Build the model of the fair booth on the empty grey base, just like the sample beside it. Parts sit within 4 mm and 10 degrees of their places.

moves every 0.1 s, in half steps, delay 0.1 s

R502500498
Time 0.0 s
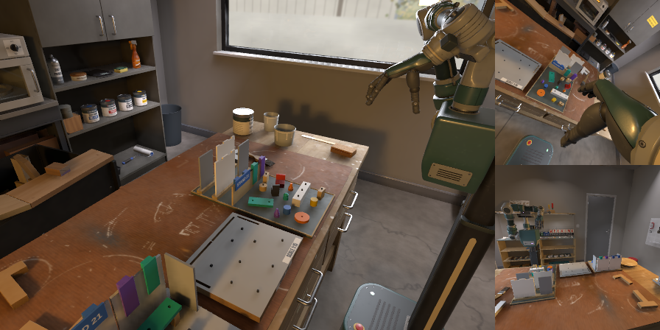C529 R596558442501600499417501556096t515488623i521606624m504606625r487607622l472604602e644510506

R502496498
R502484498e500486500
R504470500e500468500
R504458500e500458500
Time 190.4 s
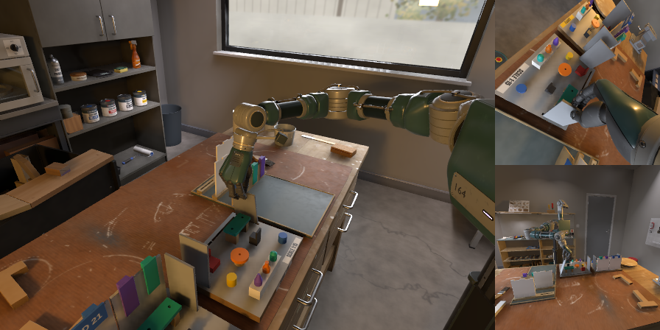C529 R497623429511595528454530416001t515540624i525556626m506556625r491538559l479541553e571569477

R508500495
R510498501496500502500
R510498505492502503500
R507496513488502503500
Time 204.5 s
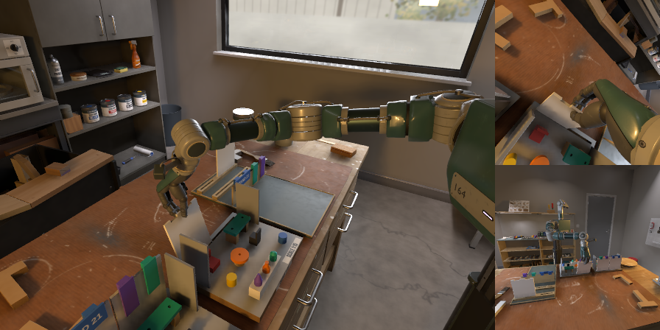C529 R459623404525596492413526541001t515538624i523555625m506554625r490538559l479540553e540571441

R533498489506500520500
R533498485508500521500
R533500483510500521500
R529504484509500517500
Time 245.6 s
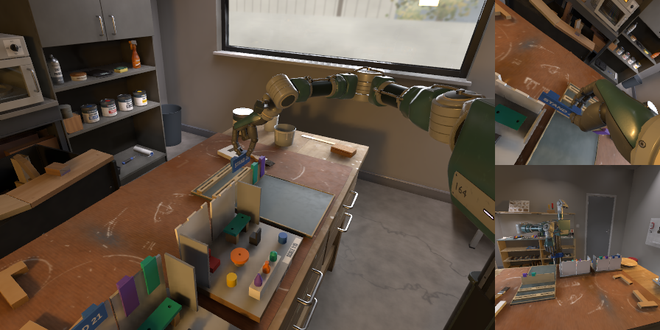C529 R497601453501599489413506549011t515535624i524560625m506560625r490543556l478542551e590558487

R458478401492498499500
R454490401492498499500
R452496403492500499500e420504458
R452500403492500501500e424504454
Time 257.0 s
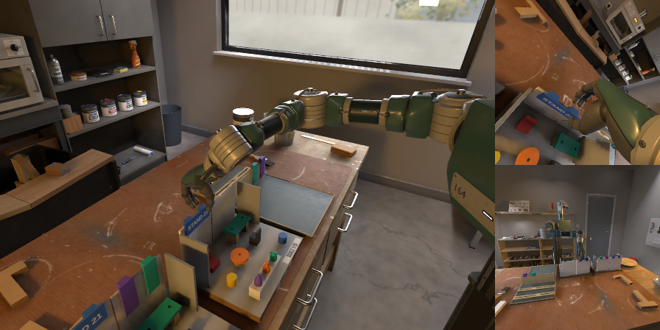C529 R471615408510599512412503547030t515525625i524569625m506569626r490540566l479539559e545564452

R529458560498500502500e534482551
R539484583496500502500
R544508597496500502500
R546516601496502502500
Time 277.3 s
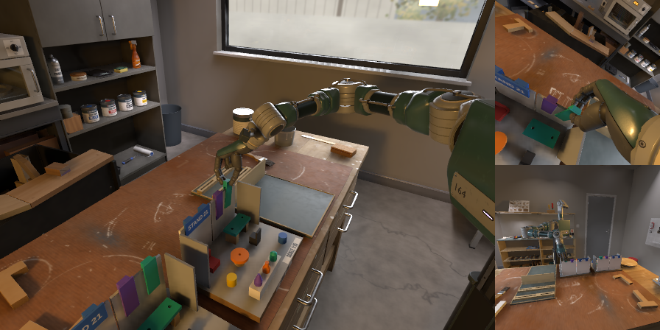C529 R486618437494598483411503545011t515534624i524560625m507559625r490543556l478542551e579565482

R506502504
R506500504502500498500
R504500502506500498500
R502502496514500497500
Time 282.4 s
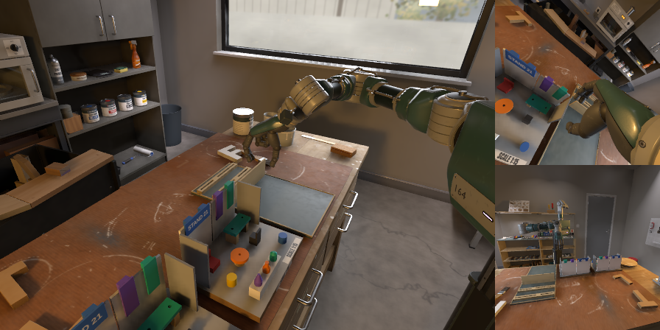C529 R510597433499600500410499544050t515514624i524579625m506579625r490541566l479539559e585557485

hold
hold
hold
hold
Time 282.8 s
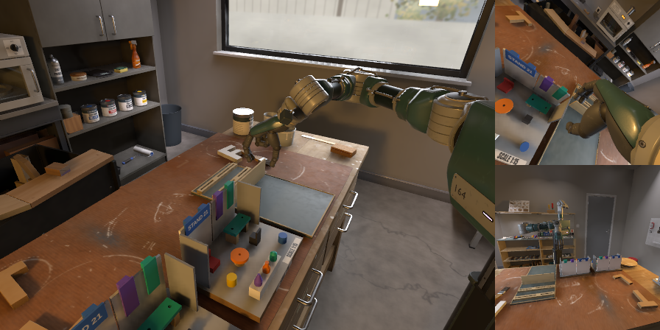C529 R510597433499600500410499544050t515514624i524579625m506579625r490541566l479539559e585557485

hold
hold
hold
hold
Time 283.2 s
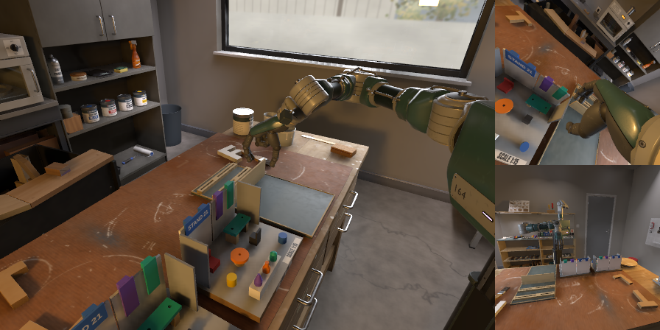C529 R510597433499600500410499544050t515514624i524579625m506579625r490541566l479539559e585557485

done
